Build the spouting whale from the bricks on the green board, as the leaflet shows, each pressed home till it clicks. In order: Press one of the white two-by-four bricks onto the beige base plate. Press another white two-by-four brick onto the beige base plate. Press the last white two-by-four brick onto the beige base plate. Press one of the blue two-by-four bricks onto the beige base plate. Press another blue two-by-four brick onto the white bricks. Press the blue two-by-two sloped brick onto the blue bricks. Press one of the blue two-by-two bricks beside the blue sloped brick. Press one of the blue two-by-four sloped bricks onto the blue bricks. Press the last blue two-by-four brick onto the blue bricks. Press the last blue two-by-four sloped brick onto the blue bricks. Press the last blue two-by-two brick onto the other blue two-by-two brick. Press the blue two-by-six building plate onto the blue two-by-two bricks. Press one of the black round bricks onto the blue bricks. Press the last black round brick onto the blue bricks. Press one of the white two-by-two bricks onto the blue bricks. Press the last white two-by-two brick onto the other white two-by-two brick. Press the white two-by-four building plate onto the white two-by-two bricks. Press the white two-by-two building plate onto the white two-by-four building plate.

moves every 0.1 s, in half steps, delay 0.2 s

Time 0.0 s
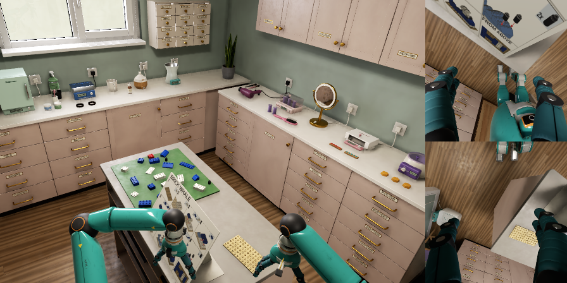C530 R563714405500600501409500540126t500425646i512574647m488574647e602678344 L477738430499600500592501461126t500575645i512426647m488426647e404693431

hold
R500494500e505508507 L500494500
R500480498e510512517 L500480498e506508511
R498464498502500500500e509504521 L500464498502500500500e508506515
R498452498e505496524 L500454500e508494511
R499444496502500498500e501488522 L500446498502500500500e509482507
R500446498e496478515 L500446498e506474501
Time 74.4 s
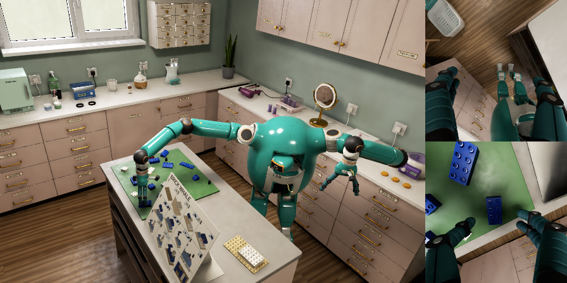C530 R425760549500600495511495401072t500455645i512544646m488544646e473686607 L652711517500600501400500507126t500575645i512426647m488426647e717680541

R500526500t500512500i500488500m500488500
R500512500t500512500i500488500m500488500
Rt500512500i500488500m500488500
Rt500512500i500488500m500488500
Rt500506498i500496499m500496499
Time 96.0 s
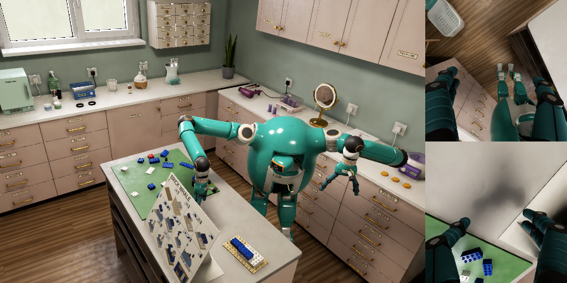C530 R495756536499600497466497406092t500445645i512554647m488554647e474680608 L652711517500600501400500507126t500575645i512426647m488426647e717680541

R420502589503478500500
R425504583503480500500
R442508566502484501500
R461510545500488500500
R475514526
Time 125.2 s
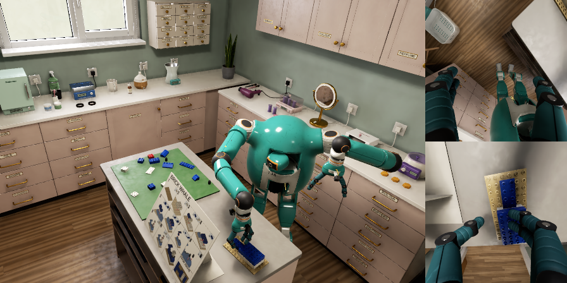C530 R537756479500600500585500553042t500470646i512529647m488529647e518702551 L635711516500600501402500521126t500575645i512426647m488426647e703680530

hold
hold
hold
hold
hold
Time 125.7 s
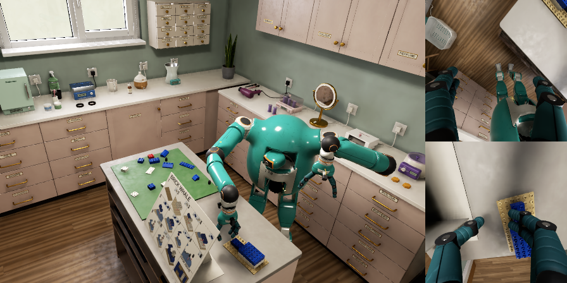C530 R527756486500600500588500547042t500470646i512529647m488529647e513702559 L627711515501600501404500528126t500575645i512426647m488426647e695680525

hold
hold
R493500521500508500500t500498500i500502500m500502500
R484500546500518500500t500493500i500506500m500506500
R473502574500530500500
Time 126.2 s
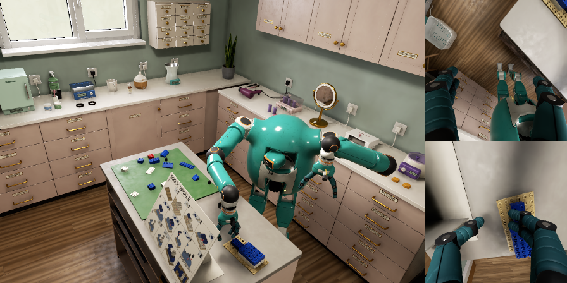C530 R527756486500600500588500547042t500470646i512529647m488529647e513702559 L627711515500600500404500528126t500575645i512426647m488426647e696680525

R468502594500538500500t500495500m500505500
R463500608501542498500
R462500614501546498500
R461500616503546499500e424494595
R461502616503546499500e434486598
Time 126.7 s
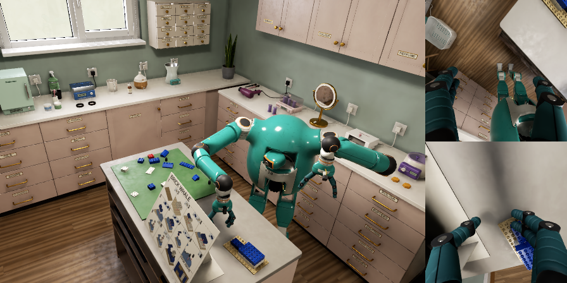C530 R521756503499600499597501525053t500464646i512534647m488534647e492705576 L627711515500600501404500528126t500575645i512426647m488426647e696680525

R461502616503546499500e440482604
R461502616501546498500e449476609 L500500500
R462500614501546498500e458466612
R462498614501548498500
R461502616503548499500
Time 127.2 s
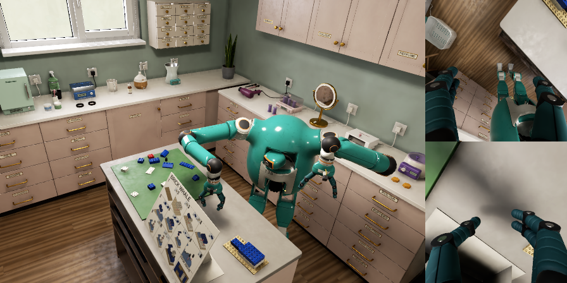C530 R510756537499600499598501478054t500464646i512534647m488535647e474701603 L627711515500600501404500528126t500575645i512426647m488426647e695680525

R462502614503546499500
R462500614501546498500
R462500614501544498500
R463500612503544499500
R461500611503546499500
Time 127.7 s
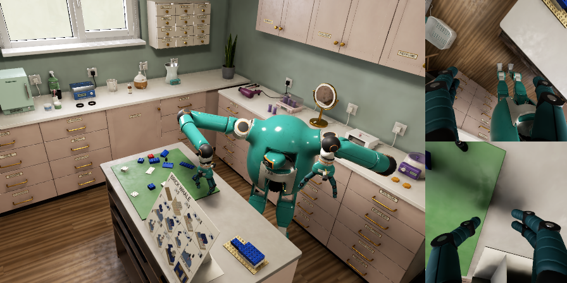C530 R500756568500600499579500438054t500464646i512534647m488535647e471684636 L627711515500600501404500528126t500575645i512426647m488426647e695680525

R461500611500546500500e575398583
R463500608500544500500e576418570
R469506588500536500500
R476514567500528500500
R486518538500516500500
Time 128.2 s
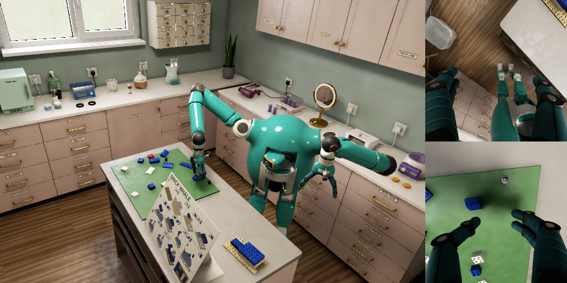C530 R490757599500600500547500412054t500464646i512534647m488535647e489656660 L627711515500600500404500528126t500575645i512426647m488426647e696680525

R495518518
R497512505
R499504502
hold
hold
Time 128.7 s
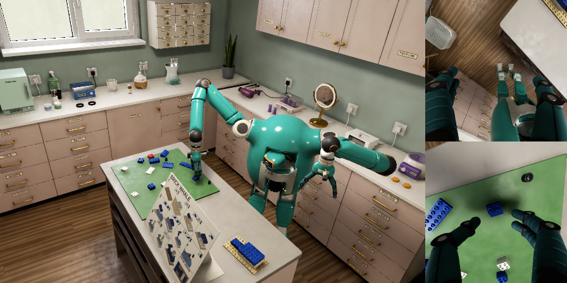C530 R486761609500600499535499406054t500464646i512534647m488535647e494651663 L627711515500600501404500528126t500575645i512426647m488426647e695680525

hold
hold
hold
R499500497
R499498497
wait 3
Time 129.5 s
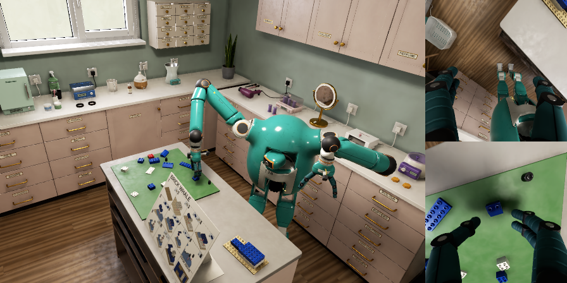C530 R486760608500600499535500406054t500464646i512534647m488535647e494651663 L627711515500600501404500528126t500575645i512426647m488426647e695680525

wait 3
R499526502t500505500i500494500m500495500
R498548503
R498546503t500505500m500495500
R499528502t500506500i500494500m500495500
R500512500t500505500i500494500m500495500
Rt500506500i500494500m500495500
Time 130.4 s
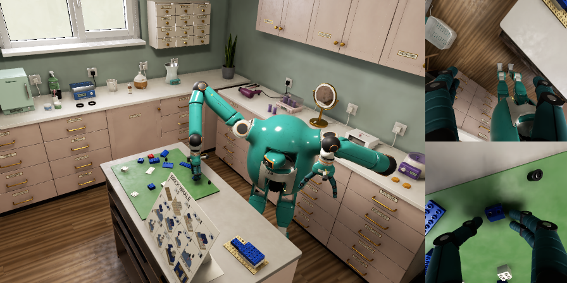C530 R486768609500600500535500406045t500468646i512530647m488531647e490655660 L627711515500600501404500528126t500575645i512426647m488426647e695680525

Rt500506500i500494500m500495500
Rt500506500i500494500m500495500
Rt500506500i500494500m500495500
Rt500501500i500499500m500495500
Ri500499499m500495500
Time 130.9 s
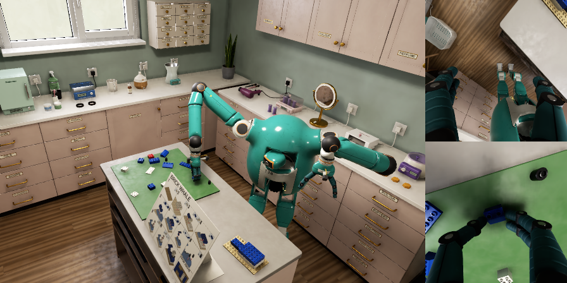C530 R486769609500600499535500406030t500476646i512522647m488524647e489655659 L627711515500600500404500528126t500575645i512426647m488426647e695680525

Rm500495500
Rm500495500
Rm500495500
Rm500495500
Rm500495500
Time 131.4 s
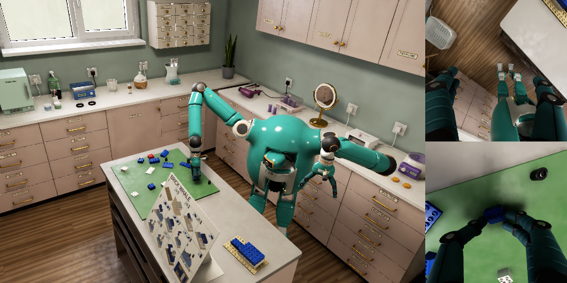C530 R486769609500600499535500406026t500476646i512522647m488517647e489655659 L627711515500600501404500528126t500575645i512426647m488426647e695680525

Rm500495500
Rm500495500
Rm500495500
Rm500494500
Rt500502499m500499499
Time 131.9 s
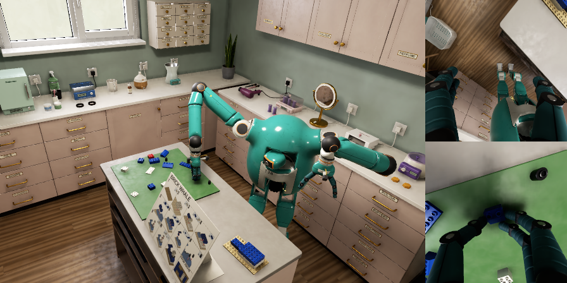C530 R486769609500600499535500406023t500476646i512522647m488511647e489655659 L627711515500600501404500528126t500575645i512426647m488426647e695680525

Rt500511497i500492498m500494497
Rt500520492i500485495m500489494
Rt500526488i500479492m500483491
Rt500523490
Ri500477491m500486493
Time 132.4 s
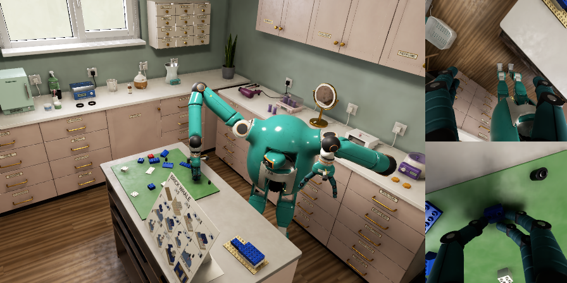C530 R486769609500600499535500406017t500479645i512521647m488506646e489655659 L627711515500600501404500528126t500575645i512426647m488426647e695680525

Rt500518492m500502502
Rt500509497i500480494m500504503
Rt500505499i500483495m500506504
Rt500507498i500481494m500504503
R500498500t500512495i500479492m500501500
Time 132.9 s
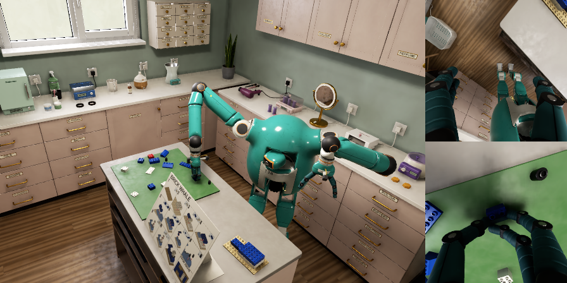C530 R486769609500600499535500406009t500483644i512524647m488493640e489655659 L627711515500600501404500528126t500575645i512426647m488426647e695680525

R500480500i500481493m500497498
R503460495500504500500t500515494i500480493m500495497
R517450466500516500500t500512496i500482494m500501501
R531454437500526500500t500508497i500484495m500505503
R543472414501532498500t500508498
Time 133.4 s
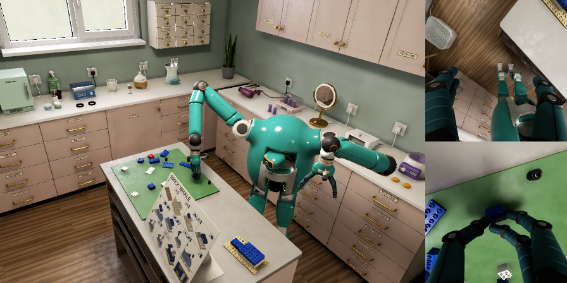C530 R486765608500600499533499406010t500481645i512523647m488494640e491653661 L627711515500600501404500528126t500575645i512426647m488426647e695680525

R547486403499536497500
R549492399498536499500t500511496i500483494m500499499
R550494397497536501500t500511496i500484495m500500501
R549494399499536502500t500509497i500485496m500501501
R550494397499536502500e459618393 Le500500500
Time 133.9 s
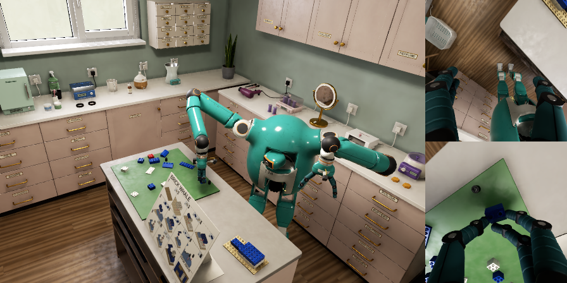C530 R496758588501600499508499400013t500480646i512522647m488498643e479666651 L627711515500600501404500528126t500575645i512426647m488426647e695680525

R550494397497536501500t500511496i500484495m500499499
R550494397497536501500t500513495i500482494m500497498
R551496400497536501500t500516494i500480493m500495497
R551494400499536502500t500514495i500481493m500498499
R550494397499536502500t500508497i500485495m500503502
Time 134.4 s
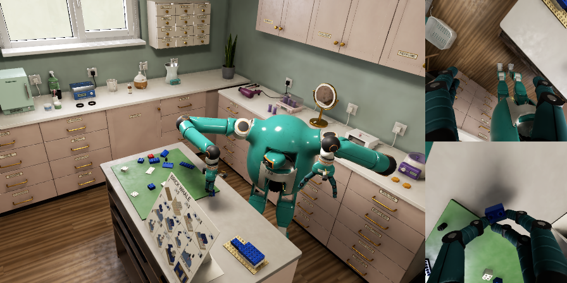C530 R509756561500600498475498403012t500481645i512522647m488498643e470695622 L627711515501600500404500528126t500575645i512426647m488426647e695680525

R550494397497536501500
R552494398497536501500t500510496i500482494m500502501
R551494400497536501500t500514495i500481493m500497498
R552496398497536501500t500516494i500479493m500494497
R550498397497536501500t500519492i500477491m500493496
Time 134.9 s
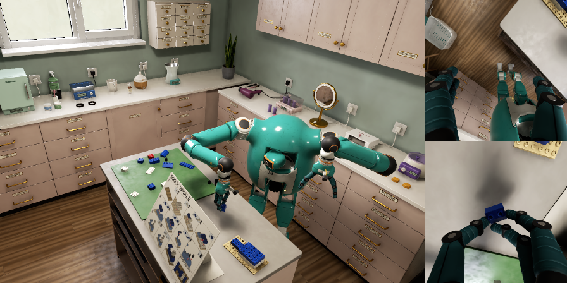C530 R524754530498600498441497419012t500481645i512522647m488497643e481706591 L627711515501600500404500528126t500575645i512426647m488426647e695680525

R550498397499536502500t500520491i500475490
R550498397499536502500t500521491i500474490
R547502407496532503500m500498499
R539506421496528503500i500473489
R528510442497520501500
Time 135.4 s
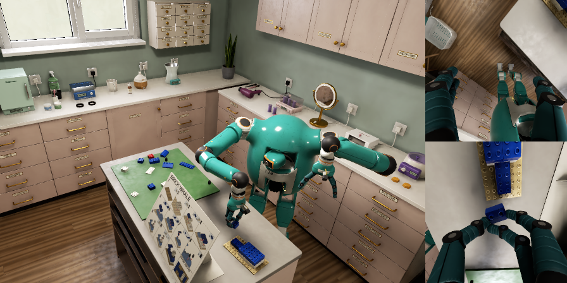C530 R536753505497600499419496441008t500482645i512523647m488491639e502707567 L627711515501600500404500528126t500575645i512426647m488426647e695680525

R517512461497514501500
R507514479t500517493i500474490m500500501
R503514490t500511496i500479492m500504502
R499512497t500506498i500482494m500507504
R500508500
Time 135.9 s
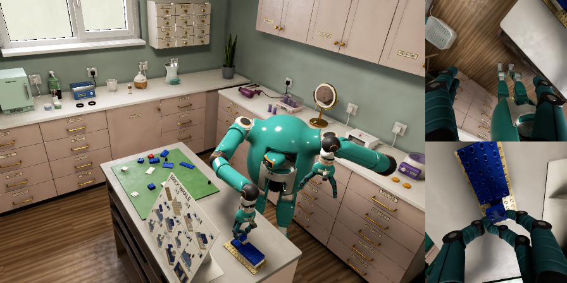C530 R544756489495600499409495459008t500482645i512523647m488491639e517706558 L627711515500600500404500528126t500575645i512426647m488426647e695680525

R500504500t500508497i500483494
R500502500i500484495
hold
Rt500511496i500483494m500499499
Rt500514495i500482493m500497498
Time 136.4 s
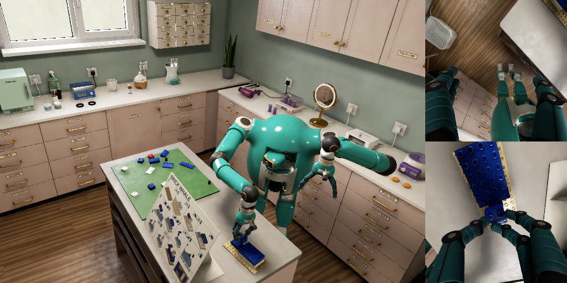C530 R545757488495600498409494459013t500480646i512522647m488498643e517707558 L627711515500600501404500528126t500575645i512426647m488426647e695680525

Rt500516494i500480493m500496498
Rt500510497i500484495m500501501
Rt500509497
hold
hold
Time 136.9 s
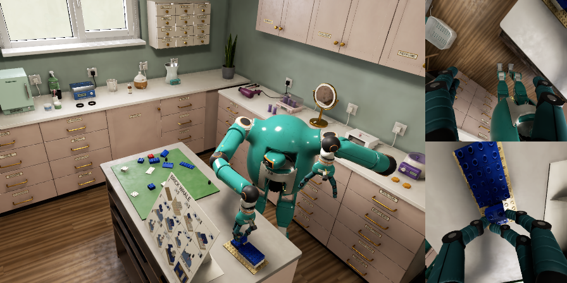C530 R545757488495600498409494459011t500480646i512522647m488496642e517707558 L627711515500600501404500528126t500575645i512426647m488426647e695680525

Rt500511496i500483494m500500499
Rt500513495i500481493m500498498
Rt500516494i500479492m500496497
Rt500509497i500484495m500501501
hold
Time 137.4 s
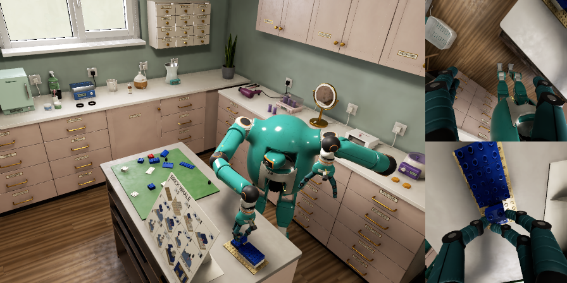C530 R544757488495600498409494459011t500480646i512522647m488496642e517707558 L627711515500600501404500528126t500575645i512426647m488426647e695680525

Rm500503502
hold
R497502498508502502500
R493506496513502505500
R497518496
R499526497503500502500
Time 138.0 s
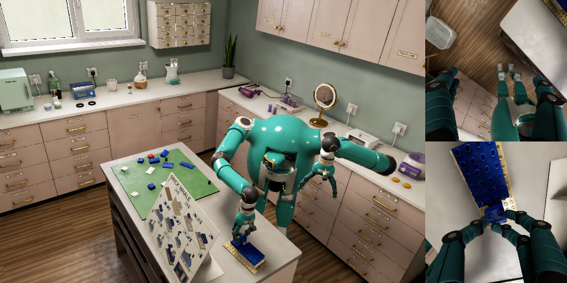C530 R544758488494600502409495459012t500480646i512522647m488498643e519707557 L627711516500600500404500528126t500575645i512426647m488426647e695680525

R500524500
R501516498
R502510497
R501508498
R501508498
